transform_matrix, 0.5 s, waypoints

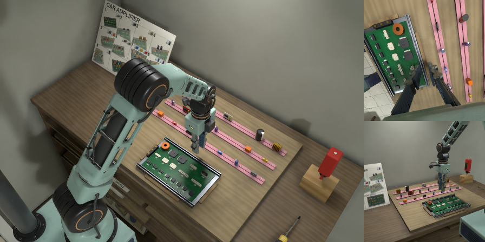R 500 -25 106, 0 0 -100, 100 -1 0, 23. Base. Camera -132 -469 1170, 49 41 -77, 63 -77 0
matrix: 0.010 1.000 -0.003 0.500 1.000 -0.010 -0.001 -0.025 -0.001 -0.003 -1.000 0.106; gripper: 0.023
base: 0.000 0.000 0.000

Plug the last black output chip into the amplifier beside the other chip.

matrix: 0.010 1.000 -0.002 0.569 1.000 -0.010 0.000 0.073 0.000 -0.002 -1.000 0.078
